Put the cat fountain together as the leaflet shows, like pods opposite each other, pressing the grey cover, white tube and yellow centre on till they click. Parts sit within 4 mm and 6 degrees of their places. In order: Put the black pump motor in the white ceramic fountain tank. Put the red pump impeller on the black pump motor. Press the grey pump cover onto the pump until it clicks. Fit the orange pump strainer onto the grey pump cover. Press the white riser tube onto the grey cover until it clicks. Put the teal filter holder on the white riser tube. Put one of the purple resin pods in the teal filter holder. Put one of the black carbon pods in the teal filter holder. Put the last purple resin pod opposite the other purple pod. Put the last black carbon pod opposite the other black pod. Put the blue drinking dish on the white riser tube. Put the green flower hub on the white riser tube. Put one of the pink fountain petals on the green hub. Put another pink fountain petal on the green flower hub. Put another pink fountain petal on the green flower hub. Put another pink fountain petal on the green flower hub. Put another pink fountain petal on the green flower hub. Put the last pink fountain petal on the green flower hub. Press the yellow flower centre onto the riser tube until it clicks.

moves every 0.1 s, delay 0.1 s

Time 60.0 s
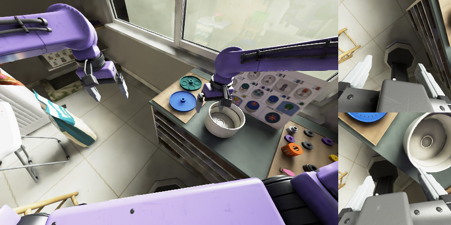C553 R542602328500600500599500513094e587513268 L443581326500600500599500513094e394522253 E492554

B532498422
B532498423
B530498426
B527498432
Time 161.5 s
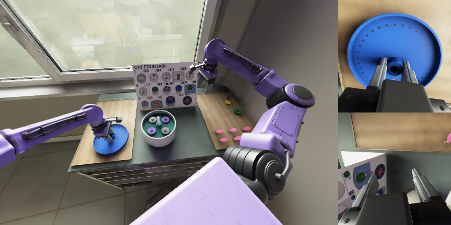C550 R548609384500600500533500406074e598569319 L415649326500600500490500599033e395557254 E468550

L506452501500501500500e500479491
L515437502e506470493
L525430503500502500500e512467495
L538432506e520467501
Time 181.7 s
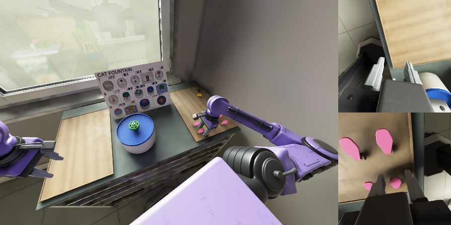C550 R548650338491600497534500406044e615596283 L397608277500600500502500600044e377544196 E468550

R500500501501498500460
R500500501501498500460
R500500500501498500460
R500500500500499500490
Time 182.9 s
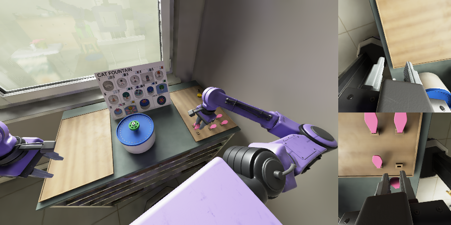C550 R538636338493600498554502416023e613590293 L397608277500600500502500600044e377544196 E468550

R416464501501481499500
R414468501501481499500
R412470500502481500500
R411472500502480500500
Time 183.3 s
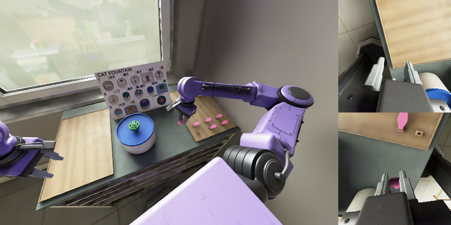C550 R512625339497600498571501430023e598570319 L397608277500600500502500600044e377544196 E468550

R411472500502481500500
R410473500501482500500e412461527
R410475500501482500500e411472519
R413480500501480500500e414483512
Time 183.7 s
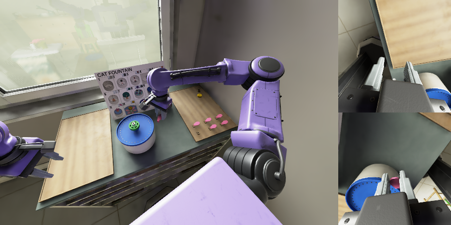C550 R484616339499600499584501446023e571553332 L397608277500600500502500600044e377544196 E468550

R420487500501478500500e420492506
R439496501501478500500e439501503
R460504501501481500500
R479506501501487500500
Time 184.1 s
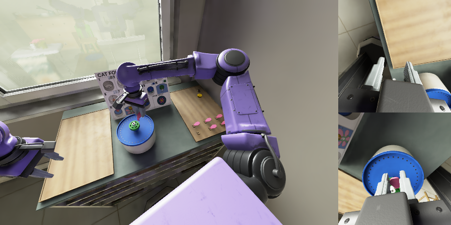C550 R460612339500600500594499467023e546549336 L397609277500600500502500600044e378544196 E468550

hold
hold
hold
hold
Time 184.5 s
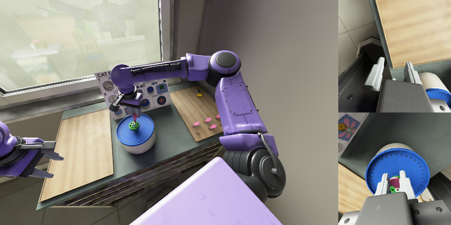C550 R456614339500600500597500475023e540550336 L397609277500600500502500600044e377544196 E468550

R500503501499500500500
R500505501499501501500
R500508501
R500509501
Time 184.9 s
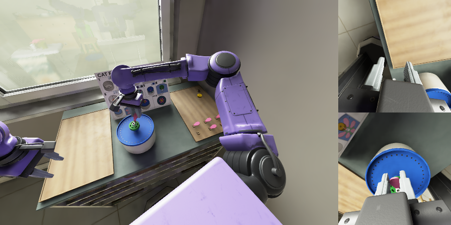C550 R456615340500600499597500475023e540551336 L397609277500600500502500600044e377544196 E468550

R500511500
R500511500
R500509500
R500505500
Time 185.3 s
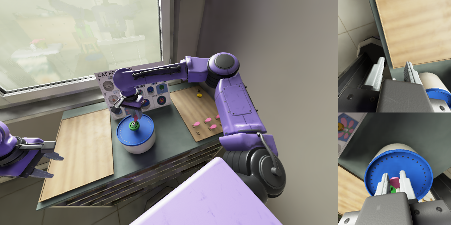C550 R456618340500600499597500475023e540552336 L397609277500600500502500600044e377544196 E468550

hold
hold
R500500499500500500510
R500500500500500500507
hold
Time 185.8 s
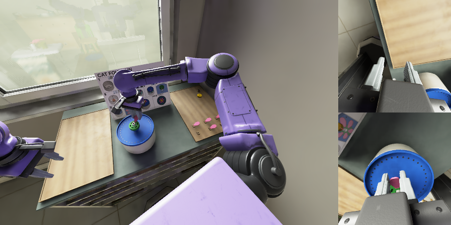C550 R456619340499600499597500475023e540552337 L397609277500600500502500600044e377544196 E468550

hold
R500499500
R500491500
R502482500500502500500e502494498
R510476501499509500503e512490497
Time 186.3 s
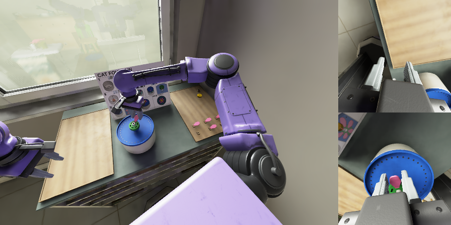C550 R456618340500600499597500475030e540552336 L397609277500600500502500600044e377544196 E468550

R522476502499517501504e525489497
R543487505499523502500e546492497
R563500508499525502500e565500496
R577514510499523501500e578511493
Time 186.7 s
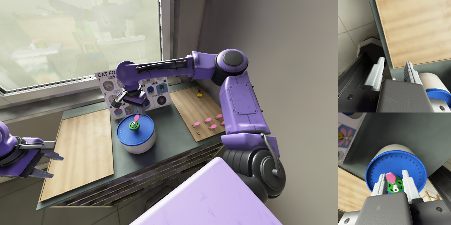C550 R462611340498600499592501461034e547549336 L397609277500600500502500600044e378544196 E468550

R584523511498521501504e582521488
R586529510498520501500e582531482
R585532510498521501500e583537474
R585534509498520501500e577544467
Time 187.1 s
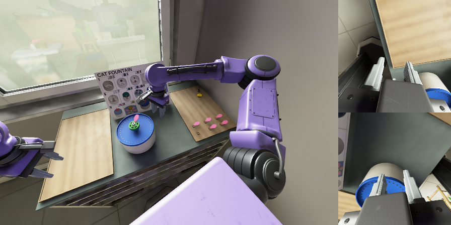C550 R487616344496600498580503440038e572554332 L397608277500600500502500600044e377544196 E468550

R585535509498520500500e573550459
R585536509498518500500
R585537509498518500505
R582539509498519500500
